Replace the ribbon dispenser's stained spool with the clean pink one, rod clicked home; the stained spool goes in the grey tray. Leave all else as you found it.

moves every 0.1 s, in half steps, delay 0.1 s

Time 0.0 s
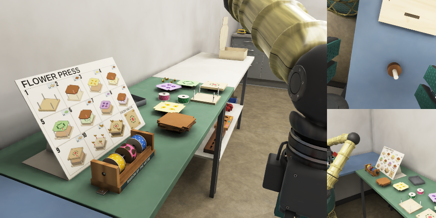C522 R546574312500600500456500410112e554492430

hold
R493498516502506501500
R480494539504516502500
R467490564507526503500
R459488580510532502500
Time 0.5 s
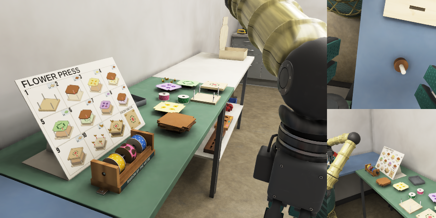C522 R542573320498600503446502416112e557490435

R458486584510536502500e533474548
R455486585510536502500e537472545
R454486587511536505500
R454486587511536505500
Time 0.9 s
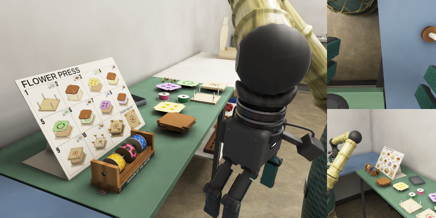C522 R532571339498599510426506433112e564485446

R455486585512536503500
R455486585512534503500
R455488585512534503500
R457488586512536503500
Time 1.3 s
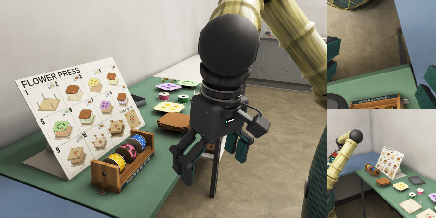C522 R522568358500598518411508456112e570482454

R457486586511536505500e530482522
R455486585511536505500e529484519
R456486583511536505500e523488517
R455488585512534503500e519492515
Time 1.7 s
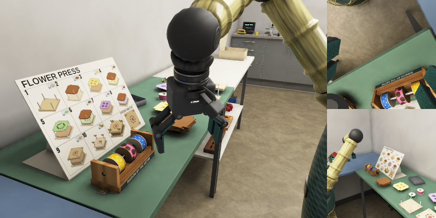C522 R513565376503597525402508483112e575479459

R455486585512534503500e518492515
R456486583512536503500e515494511
R455486585511536505500e511494509
R455488585511534505500e509496509
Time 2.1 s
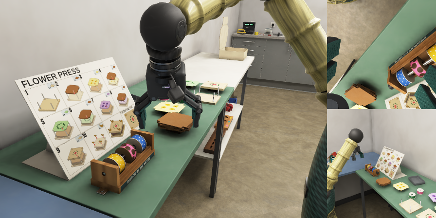C522 R503562395509595530401506510112e578478463

R456488583512534503500
R459488582512534503500
R461488572509530504500
R469490559507524503500
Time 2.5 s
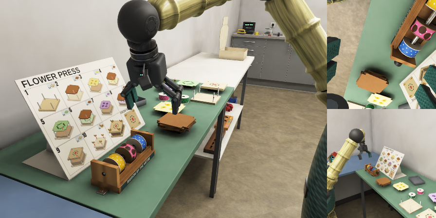C522 R494559413515593533406502535112e579479465

R478494538507516503500
R488498521506510501500
R494498508
hold
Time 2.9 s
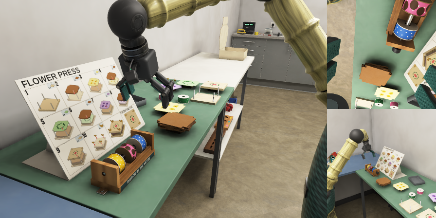C522 R491558419517592535410500543112e578479465

hold
hold
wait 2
R495524520489498506468
R490548542477498512500
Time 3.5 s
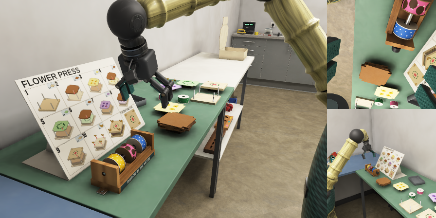C522 R491559419517592535410500543112e578480467

R488566560469498515500
R488572565465496515500
R488568556467496514500
R490558551473498512500e525550590
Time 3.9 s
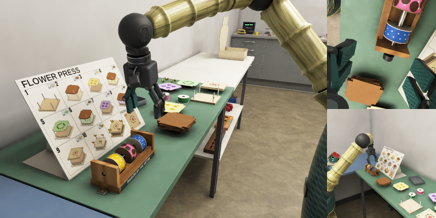C522 R488573431506599513409500541080e583491491

R492542536481498509500e520536562
R495526520486498507500
R496510509
R498502504
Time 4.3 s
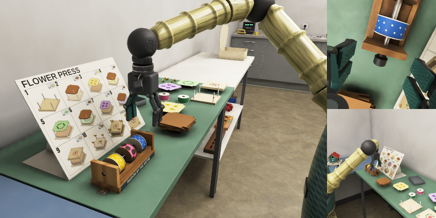C522 R487581438500600500408500539080e586497501

hold
hold
R520514518500502500469
R542530539500504500500
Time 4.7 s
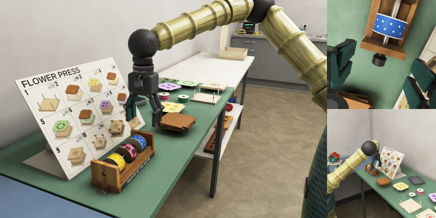C522 R487582439500600500408500539080e587497502

R559540555500506500500
R561546558500506500500
R554550551500506500500
R541554540
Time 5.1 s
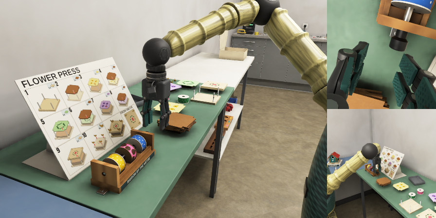C522 R499591450500600500410500543049e598500513

R524556529
R512554521
R511534520
R512514521
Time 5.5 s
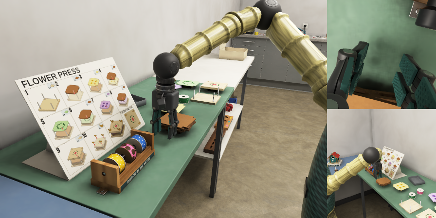C522 R504603457500600500410500544049e600504517

R511502520
R509500515
R506500511
R506498511
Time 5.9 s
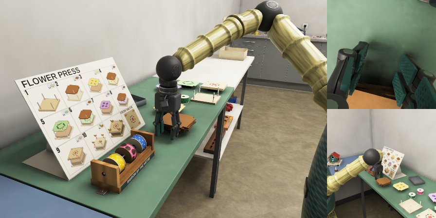C522 R506604461500600500410500544049e603505520

R507498514
R507500514
R508500512
R507500510
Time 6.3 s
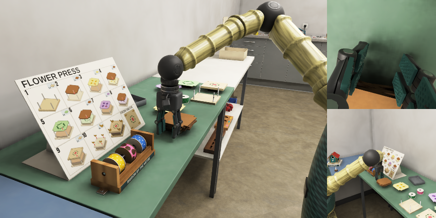C522 R507604464500600500410500544049e606506521

R504500506
hold
hold
hold
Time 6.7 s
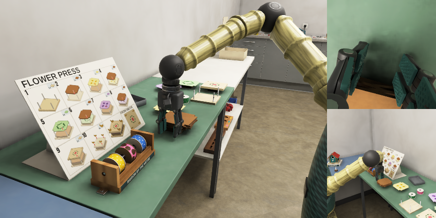C522 R508604465500600500410500544049e606506522

R477490479e474488480
R453484459500496500500e450484464
R436482452501492498500
R434482457500492500500
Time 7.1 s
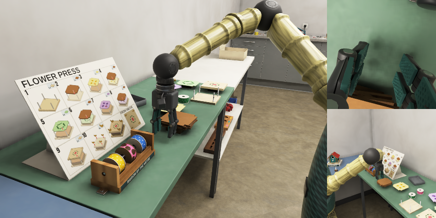C522 R500601458500600500409500541049e597504516

R447488456
R463494450
R477498454
R486500467
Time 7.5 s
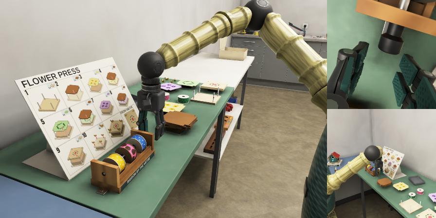C522 R491599448500600500408500540049e588503509

R494500484
R498498495
hold
R500500500500500500460
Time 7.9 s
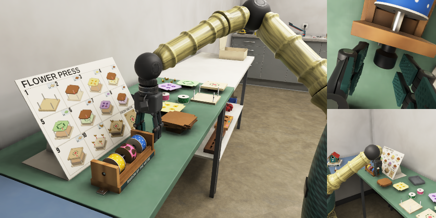C522 R490599446500600500408500540049e586503508

R500500500500500500460
R500500500500500500460
R500498500500500500472
hold
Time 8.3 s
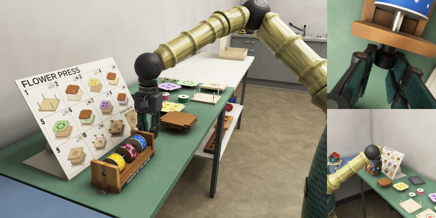C522 R490599446500600500408500540025e586503508

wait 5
R505498509
R511498520
R516498533
R516500538
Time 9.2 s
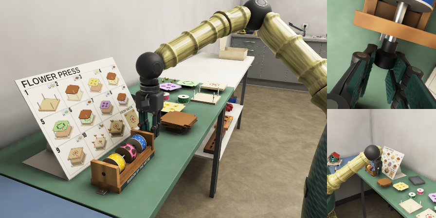C522 R492599450500600500408500540025e589504510

R518500543
R521500547
R519500540
R513500525
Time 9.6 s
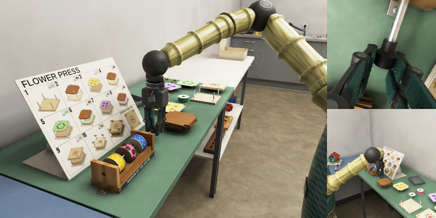C522 R496599460500600500408500540025e596505516

R504500511
hold
hold
hold
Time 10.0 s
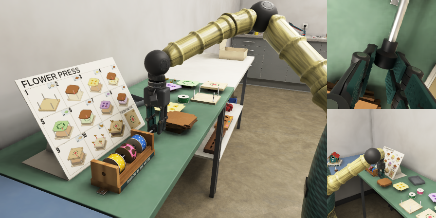C522 R496599461500600500408500540025e597506517

R501498498500500500515
hold
hold
R500500500
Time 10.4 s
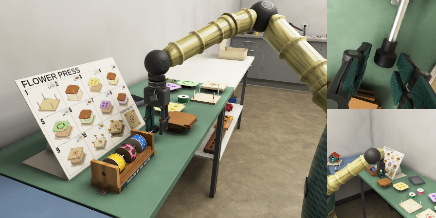C522 R496599461500600500408500540041e597505517

R495500487
R484498462497500501500
R474498442
R472498437497500501500
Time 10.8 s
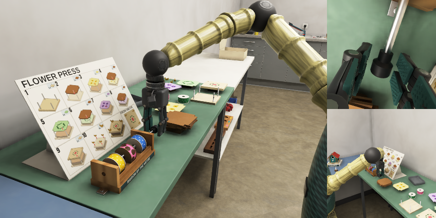C522 R493599454500600499408500540040e592505513

R477500444e466492469
R483498459497500503500e478494477
R491498476
hold
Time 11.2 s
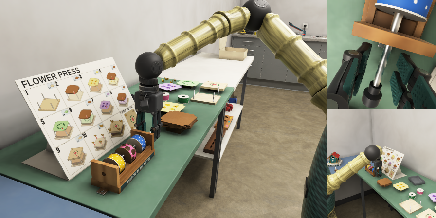C522 R489599445499600497408500540040e587504508

hold
R500500500500500500460
hold
hold
hold
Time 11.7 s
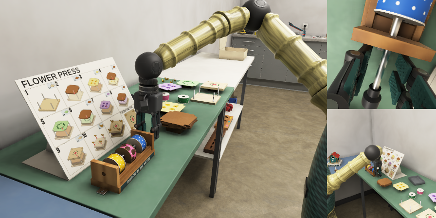C522 R489599445499600497408500540017e586504508

hold
hold
R501498503
R507496519503500499500
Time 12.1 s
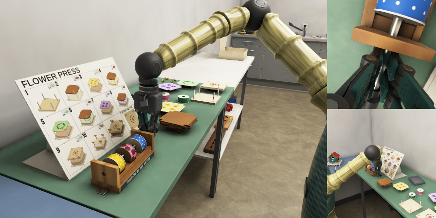C522 R489599445499600497408500540008e587504508

R516496538505500498500
R525498557505500498500
R528502563501500498500
R521510545490500502500
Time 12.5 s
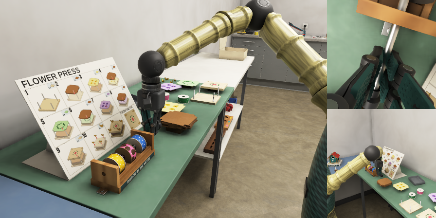C522 R493598454500600500408500540008e594504514

R509516519483500508500
R500514504483500508500
R500510500489500506500
hold
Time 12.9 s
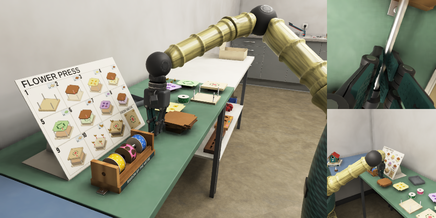C522 R495601459495599489408500540008e599511522

hold
hold
hold
R500500500500500500516
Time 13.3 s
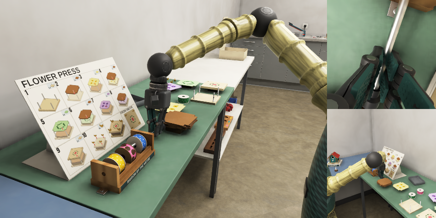C522 R495602459495599488408500540008e599511522

hold
hold
hold
R501482498503500499500
